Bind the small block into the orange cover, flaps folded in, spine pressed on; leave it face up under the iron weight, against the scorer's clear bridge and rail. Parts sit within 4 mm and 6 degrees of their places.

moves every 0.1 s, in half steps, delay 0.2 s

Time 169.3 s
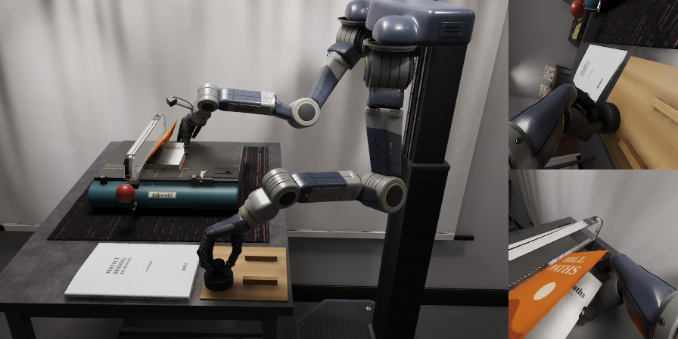C525 R440642601473596494472498596096t512488623i521605624m504606625r487607622l472604602e538609587 L479658456483591463595506470018t515471624i521438625m504437626r488443622l472441610e579630495

L498470502
Rt528519503 L498474504
hold
Rt529519503
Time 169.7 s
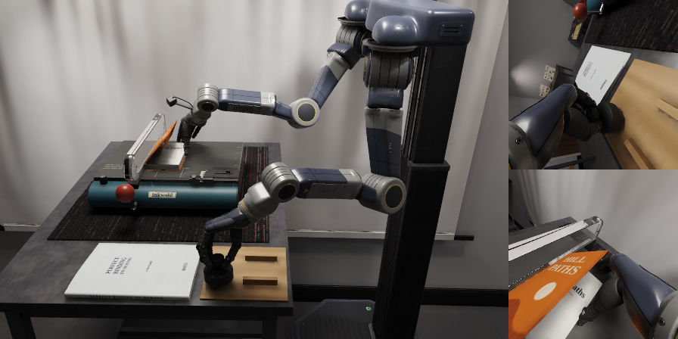C525 R440642601473596493472498596096t512488623i521605624m504606625r487607622l472604602e538609587 L479654456483591463595506470018t515470624i521438625m504437626r488443622l472441610e579630494

hold
R490498507t530519503 L498492504
R502500506t529520503 L498476504
R512500503500506502500 L496456504
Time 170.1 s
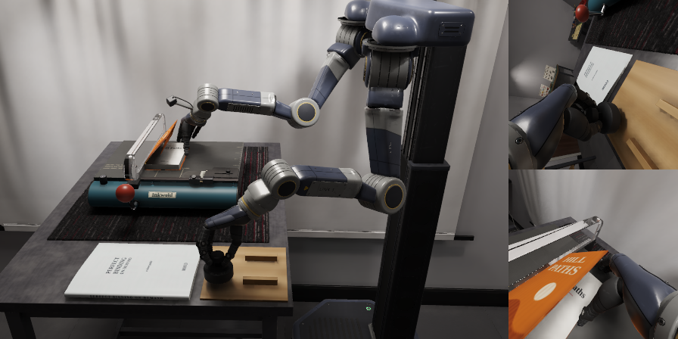C525 R440642601473596493472498596096t512488623i521605624m504606625r487607622l472604602e538609587 L479652456483591463595505470018t515470624i521438625m504437626r488443622l472441610e578630493

R505498488500494502500 L498444506
R491498475500484502500t522515501 L497440510
R484498465500480502500t519511500 L493442526500504500500
R480498455498482502500t518505499e499490486 L486448541500508500500e486486469
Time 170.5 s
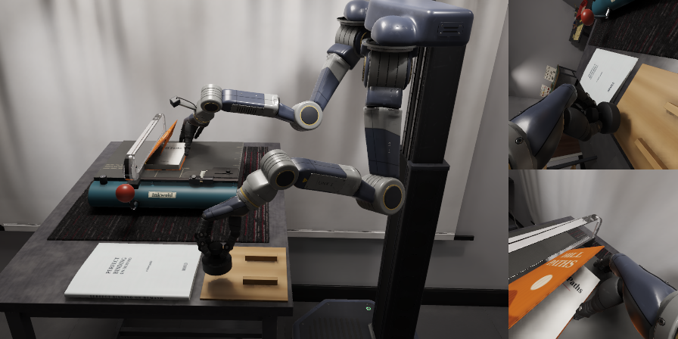C525 R442642599473596493468498595096t521495625i521605624m504606625r487607622l472604602e541612587 L479645456483591463595505470018t515470624i521438625m504437626r488443622l472441610e577629490

R483498443498490504500t518500498 L479458551500510500500
R487498435t518497498 L477464557500510500500
R489496441t517497498 L477466563500510500500t500481494m501508496
R491496453500504502500t516497498 L479466563500512500500
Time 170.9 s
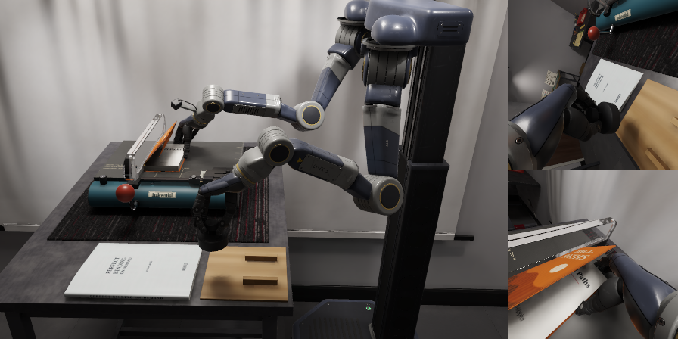C525 R440642591474596488455499589092t520499626i521606624m504606625r487607622l472604602e542611585 L476635464481591463594505466018t515470624i521438625m504437626r488443622l472441610e574626484

R490496465t515498498 L478464565500512500500
R491494475t514499499 L478464565500512500500
R511492491498502506500t515500499 L477464563500512500500t500480493
R532490506495500510500t515500499 L477466561500512500500
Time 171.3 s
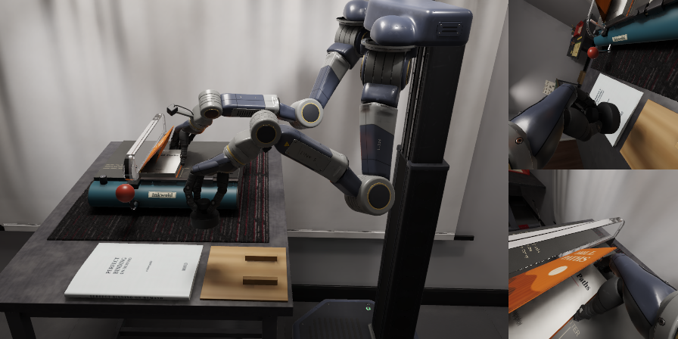C525 R439643581474596489455498589096t520491624i521606624m504606625r487607622l472604602e540608582 L470628478479591465590505458018t515470624i521438625m504437626r488443622l472441610e567624481

R539486524495500518500t510501499i501498501 L479464561500510502500e459478482
R538480538495498524500t504500500 L482462563502510502500e457476484
R533476548494494528500t488498500 L484462567500512500500
R525472551494494532500t485498500 L482464565500512500500
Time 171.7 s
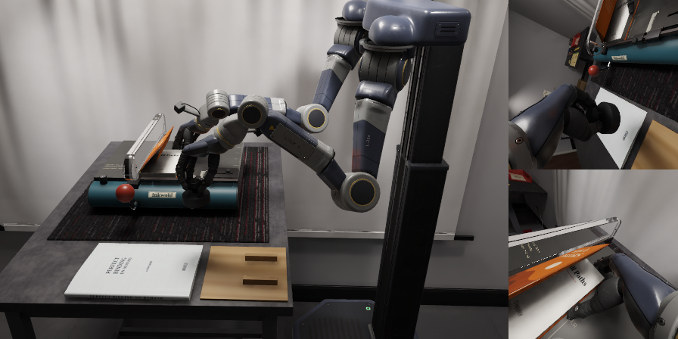C525 R442641582467594487454496589096t533489623i521606624m504606625r487607622l472604602e547614583 L464622491476591467586505450018t515470624i521438625m504436626r488443622l472441610e559620477

R517468549494494532500t486499500 L483468555500510502500
R510458545494494532500t491500500 L486474541500508502500
R498442538494498530500 L493484522t501479493i499514495m500509496
R488428531495500526500t498500500
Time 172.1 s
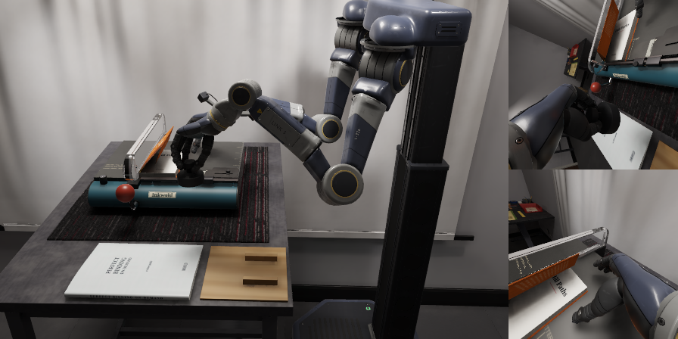C525 R447635592448583481452489587096t519488623i521606624m504606625r487607622l472604602e559624592 L459616504473591470582505443018t515470624i521438625m504436626r488443622l472441610e549615476

R485428523495500522500 L504494502
R485440519497502518500 L506494502500500500500
R491466514
R500488508500500504500
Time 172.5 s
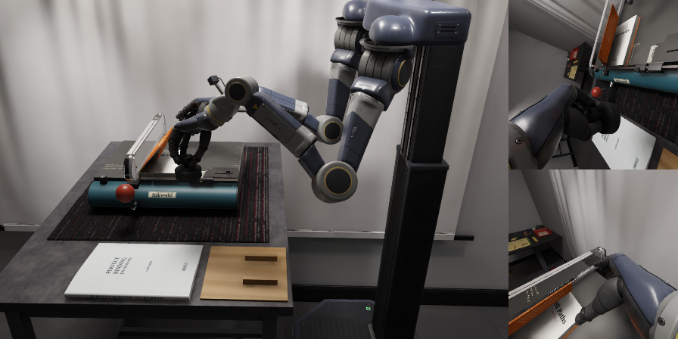C525 R444620598433570477453484587096t515488623i521606624m504606625r487607622l472604602e561626596 L458614507472591470581506441017t515470624i522438625m504437626r488443622l472441610e546614476

R504498504
hold
hold
hold
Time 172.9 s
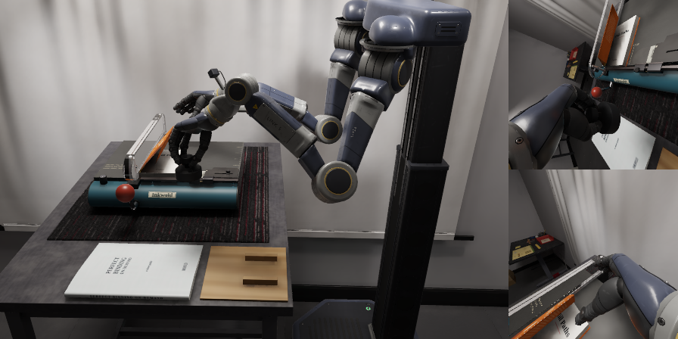C525 R442616600429567477455482587096t515488623i521606624m504606625r487607622l472604602e560625595 L458614507472591470581505441017t515470624i522438625m504437626r488443622l472441610e546614476

hold
R504498506 L508492502
R506498506 L510492503
hold
Lm501510495
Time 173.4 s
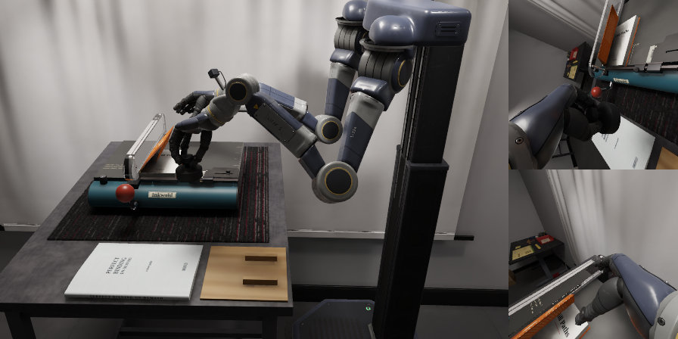C525 R442616600429567477455482587096t515488623i521606624m504606625r487607622l472604602e560625595 L458614507472591470581505441017t515470624i522438625m504437626r488443622l472441610e547614476

hold
R502498502
R482488503
R456472506e452470469
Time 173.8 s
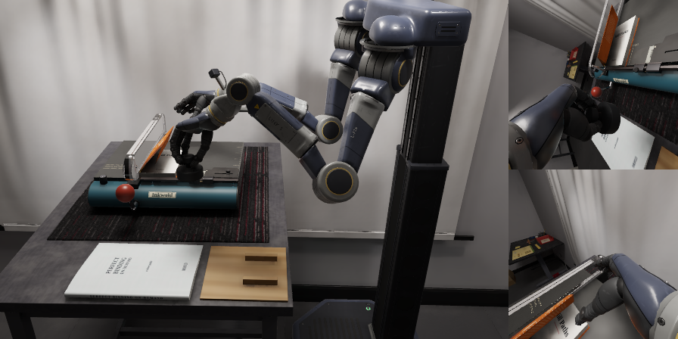C525 R442616600429567477455482587096t515488623i521606624m504606625r487607622l472604602e560626596 L459614507472591470581505441017t515470624i522438625m504437625r488443622l472441610e547614476

R440476503500502502500 L497494520500504500500
R436494500498504504500 L486498541500508500500
R450518499498504506500 L477502561500510500500
R472540500496504506500 L474502571500510500500
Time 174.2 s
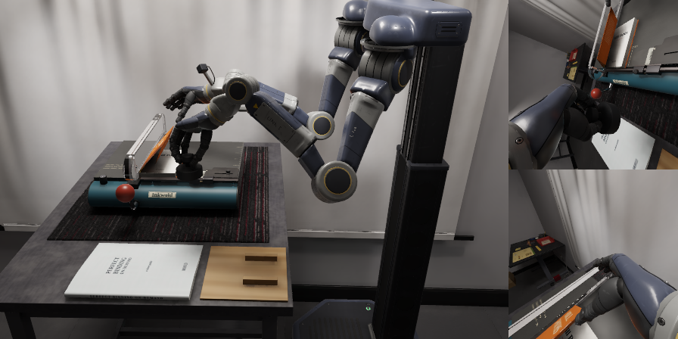C525 R432612600429566478456482588096t515488623i521606624m504606625r487607622l472604602e552621591 L458614509472591471580505440017t515470624i522438625m505437625r488443622l472441610e546614476

R504548500496502508500 L474502575500512500500
R530548500496500508500 L474500575500514502500e459480518
R536548498494492506500 L474500575500514502500e459478520
R528548498492482506500 L474502575500514502500e459480526
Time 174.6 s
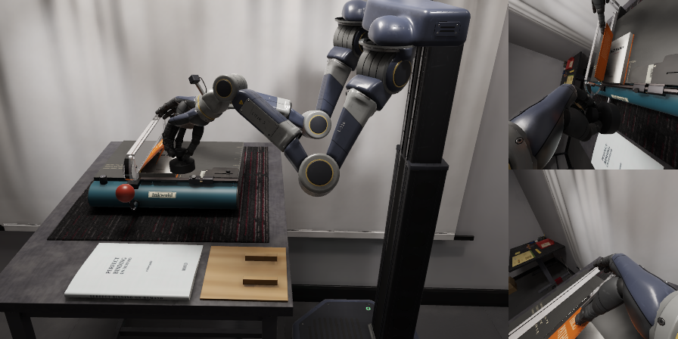C525 R427621600425563477458482589096t515488623i521606624m504606625r487607622l472604602e550620591 L450617524470592473574505433017t515470624i522438625m505437625r488443622l472441610e538611480

R516548499492474504500 L472504575500512502500e460480530
R508544498492470502500 L470504574500512500500t502478493i498514495e460478532
R504536500494476502500 L470502574500514500500e462476534
R504530502496488502500 L472502573500514502500e464476536
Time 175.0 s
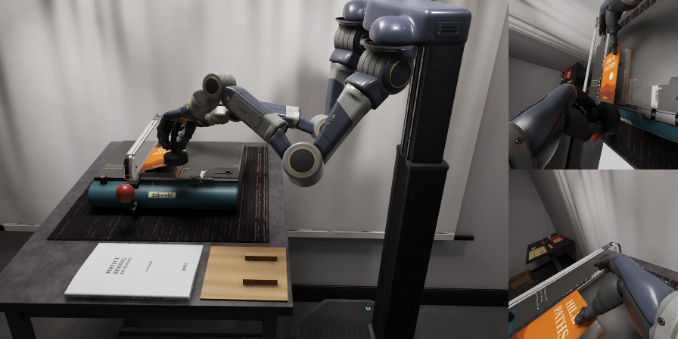C525 R432631598428559463446486583096t515488623i521606624m504606625r487607622l472604602e559626598 L443619540467591476567505426017t515470624i522438625m505437625r488443622l472441610e530607486

R506518500 L472500573502512502500e464474538
L472502571502512502500
L474504565500512502500
R502498500t499500500 L479510559500510500500
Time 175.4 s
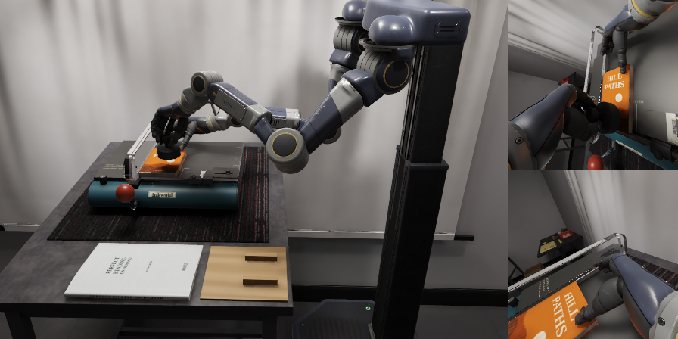C525 R432637598431557455439487578096t516488623i521606624m504606625r487607622l472604602e561628602 L436621557465591480559505420018t515470624i521438625m504437625r488443622l472441610e522602494

L483516545
L490520530500502502500
L497514514
Rt498501500 L502502504
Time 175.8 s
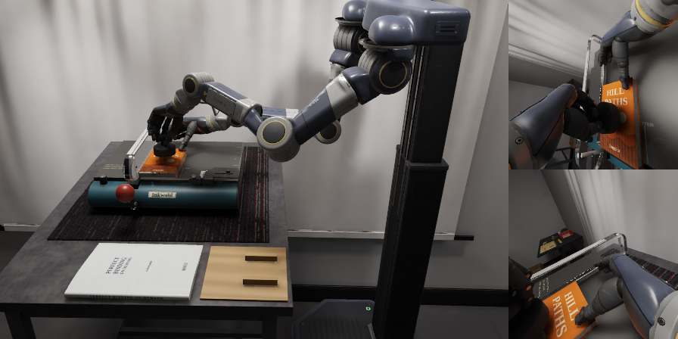C525 R432637598431557455439488578096t516487623i521606624m504606625r487607622l472604602e561628602 L430625568464592482555505417018t515470624i521438625m504437625r488443622l472441610e516598503

hold
Lt501479493
hold
hold
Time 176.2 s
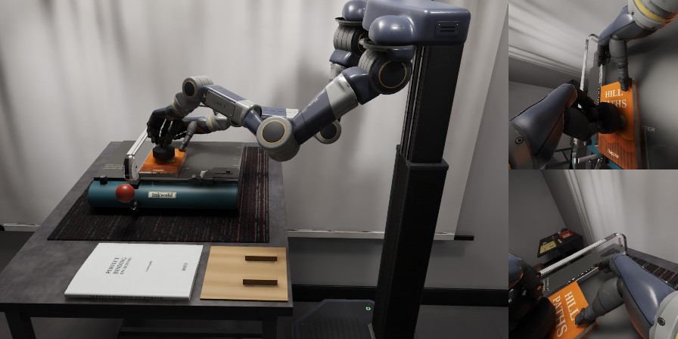C525 R432637598431557455439488578096t515487623i521606624m504606625r487607622l472604602e561628602 L430627569463591482555505416018t515470624i521438625m504437625r488443622l472441610e516598504

hold
R502498498
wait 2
L504502502
Rt498501500 L502512502
L502514500
L502512500t500484495i499511497m500507497
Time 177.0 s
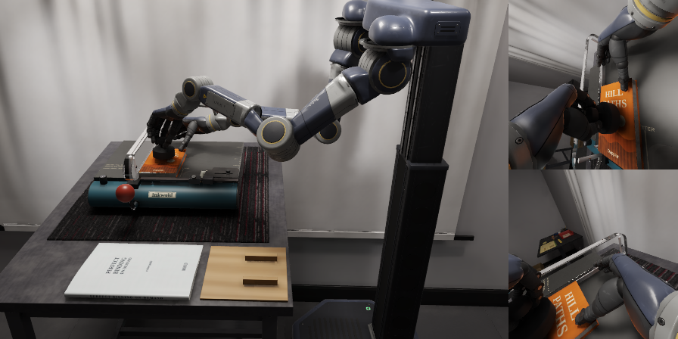C525 R432637597431557455439488578096t515488623i521606624m504606625r487607622l472604602e561628602 L430627569463591482555505416018t515470624i521438625m504437625r488443622l472441610e517598504

Rt499502500 Lt500494499i500504499m500503499
Lt500501500i500499500m500499500r500499500l500499500
Lt500501500i500497500m500498500r500497500l500497500
Rt499502500 Lt500502500i500496500m500496500r500496500l500496500
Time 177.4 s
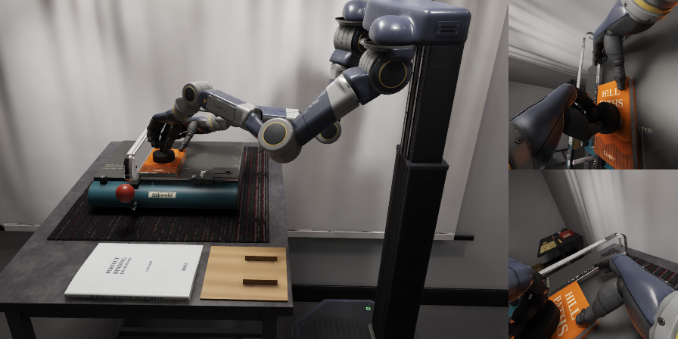C525 R432637597431557455439488578096t515488623i521606624m504606625r487607622l472604602e561628602 L429630569463591482555506416019t515471624i521438625m504437625r488443622l472441610e517600505

Rt499503501 Lt500503500i500495500m500496500r500495500l500495500
Lt500511500i500487500m500488500r500486500l500483500
Rt499503500 Lt500512500
Lt500507500l500487499
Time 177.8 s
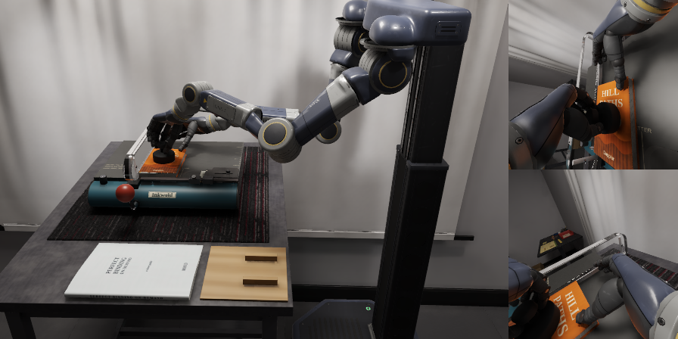C525 R432637597431557455439488578096t515490623i521606624m504606625r487607622l472604602e561628602 L429630570463591482555505416026t515475624i521434625m504433626r488439622l472437610e517600505

Rt500502500 Lr500493500l501495499
Lt500499500
Rt500501501
hold
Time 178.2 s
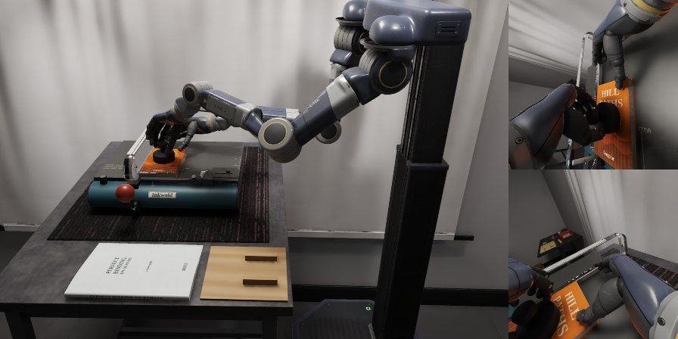C525 R432637597431557455439488578096t515492623i521606624m504606625r487607622l472604602e561628602 L430631570463591482555505416047t515484624i521423625m504423626r488426622l472421609e517599505

hold
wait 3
L502500498
Rt500499499
hold
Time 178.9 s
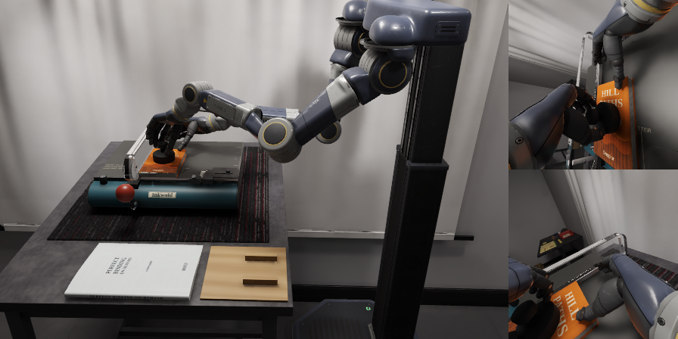C525 R432637597431557456439487578096t516493624i521606624m504606625r487607622l472604602e561628602 L430631570463591482555505416046t515484624i521423625m504423626r488423622l473420609e517599505

hold
Rt500496500
hold
Rt500497500
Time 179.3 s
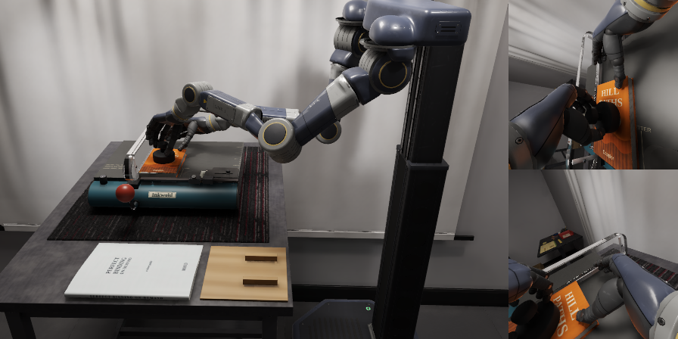C525 R432637597431557456439487578096t516492623i521606624m504606625r487607622l472604602e561628602 L429631569463591482555505416046t515484624i521423625m504423626r488423622l473420609e517600505

R502498500
R508482504 L502478500
R515460513502500500500 L504450498t500501500i500499500m500499500r500498500l500499500
R530452532504502498500 L515436485508500500500t500503500i500497500m500497500r500497500l500497500
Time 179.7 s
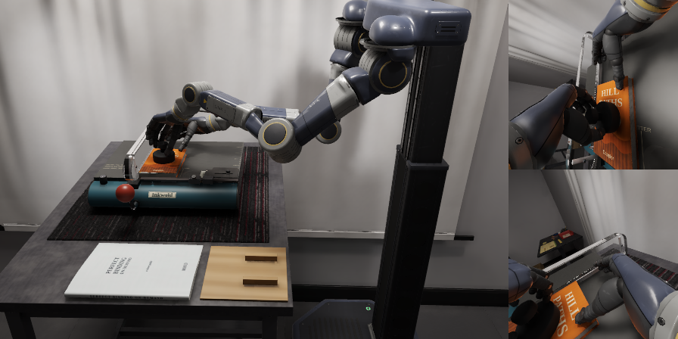C525 R432637597431557456439487578096t516488623i521606624m504606625r487607622l472604602e561628602 L430630569463591482555505416046t515484624i521423625m504423626r488423622l473420609e517600505

R547458551504504496500 L532440466516496499500t500501500i500499500m500499500r500498500l500499500
R557464559506504496500 L549454443524494497500t500507500i500493500m500493500r500493500l500493500e535530442
R561468561508504496500 L564468425530494498500t500501500i500499500m500499500r500499500l500497500e560550433
R561470563508506496500 L569476416534492498500t500509500i500491500m500491500r500492500l501495500e577562440
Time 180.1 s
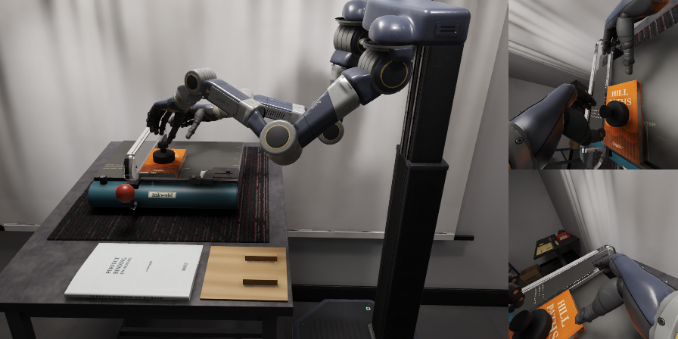C525 R439628606431560459441486579096t516488623i521606624m504606625r487607622l472604602e564629605 L434618564464592489556512418050t515485624i521421625m504421626r488420622l473418609e518599500

R559470565506506496500 L569478414536490496500t500501500i500499500m500499500r500499500l500499500e587562455
R558472567506506496500 L569480416536492496500t500509500i500491500m500491500r500491500l500492498e590556467
R558472567506506496500 L571480418536492496500t500505500i500497500m500499500r500498500l500499500
R555474559506506496500 L564480425532492498500t500510500i500491500m500491500r500490500l500492497
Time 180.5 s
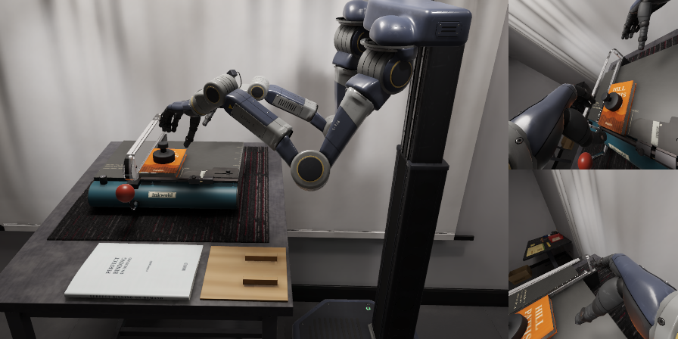C525 R452621621431563465444483581096t516488623i521606624m504606625r487607622l472604602e571632610 L448612547465593511561532428062t515491625i521415625m504414626r488414622l473412609e534612487

R547476551506504496500 L556484435528494498500t500511500i500491500m500489500r500489500l500491496
R530484534504502498500 L538490456518496497500i500491500
R511494515
R502500504
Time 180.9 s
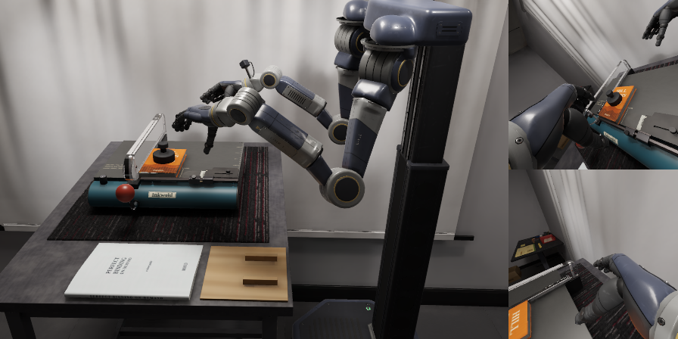C525 R463616633431567471446481582096t516488623i521606624m504606625r487607622l472604602e576632613 L461608532464588530565547440086t515504625i521403626m504403626r488402622l472402606e553622486

hold
hold
hold
hold
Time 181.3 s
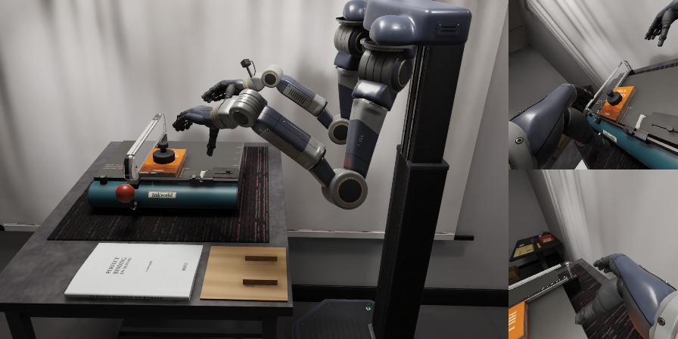C525 R463616634432567471446481582096t516488623i521606624m504606625r487607622l472604602e577632614 L462608531465588531566547441091t515506625i521400626m504400626r488400622l472400604e555623486

R504498500
hold
L502500500
R502498500
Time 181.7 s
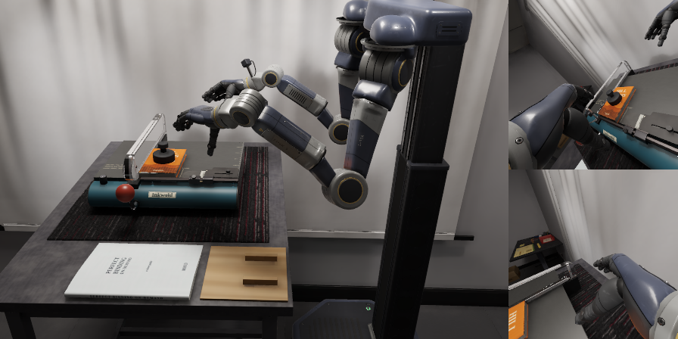C525 R464615634432567471446481582096t516488623i521606624m504606625r487607622l472604602e577632614 L462608531465588531566547441091t515506625i521400626m504400626r488400622l472400604e555623486

hold
hold
hold
hold
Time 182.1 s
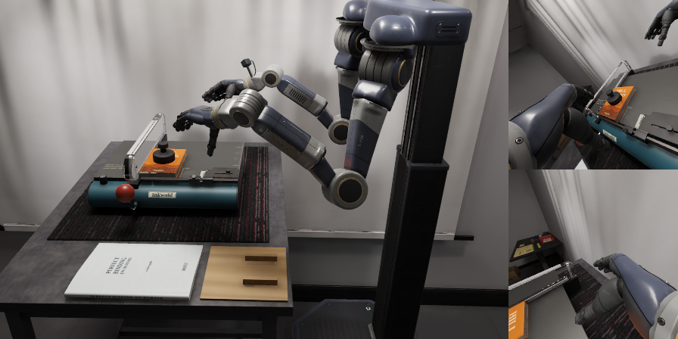C525 R464615634432567471446481582096t516488623i521606624m504606625r487607622l472604602e577632614 L462608531465588531566547441091t515506625i521400626m504400626r488400622l472400604e555623486

hold
hold
hold
hold
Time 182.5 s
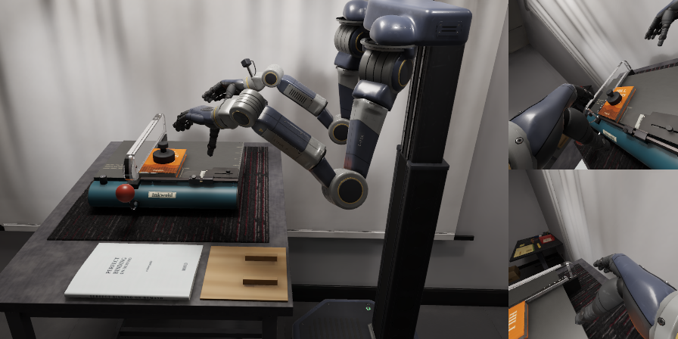C525 R464615634432567471446481582096t516488623i521606624m504606625r487607622l472604602e577632614 L462608531465588531566547441091t515506625i521400626m504400626r488400622l472400604e555623486

done
